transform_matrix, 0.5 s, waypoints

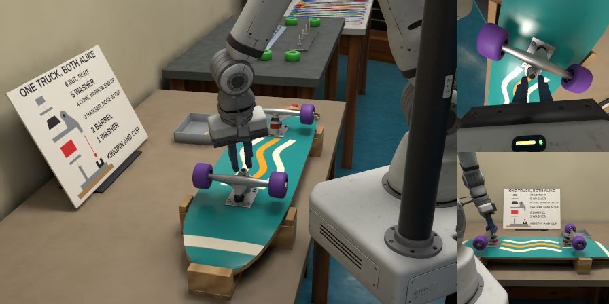R 302 276 967, 20 -16 -97, 21 97 -12, 18. Base. Camera -651 718 1489, 83 -36 -43, -41 -91 -3
matrix: -0.958 0.208 0.197 0.302 0.177 0.971 -0.163 0.276 -0.225 -0.121 -0.967 0.967; gripper: 0.018
base: 0.000 0.000 0.000

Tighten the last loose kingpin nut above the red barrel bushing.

matrix: -0.926 -0.322 0.199 0.302 -0.356 0.920 -0.165 0.278 -0.130 -0.224 -0.966 0.959; gripper: 0.010
